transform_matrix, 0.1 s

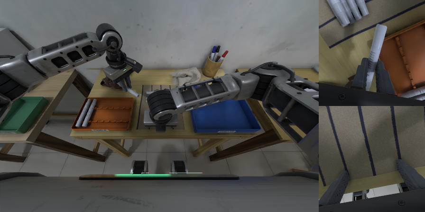R 296 -5 17, 17 0 -99, -1 -100 0, 90. L 455 149 82, 0 0 -100, -79 62 0, 16. Base. Head 0 56. Camera 111 0 440, 56 0 -83, 0 -100 0
right matrix: 0.985 -0.007 0.172 0.296 -0.007 -1.000 -0.002 -0.005 0.172 0.001 -0.985 0.017; gripper: 0.090
left matrix: -0.618 -0.786 -0.002 0.455 -0.786 0.618 0.002 0.149 0.000 0.002 -1.000 0.082; gripper: 0.016
base: 0.000 0.000 0.000
head: -0.001 0.980

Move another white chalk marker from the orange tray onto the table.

right matrix: 0.985 -0.007 0.172 0.296 -0.007 -1.000 -0.002 -0.005 0.172 0.000 -0.985 0.017
left matrix: -0.480 -0.877 -0.001 0.452 -0.877 0.480 -0.007 0.119 0.007 -0.002 -1.000 0.079; gripper: 0.012
head: -0.003 0.978
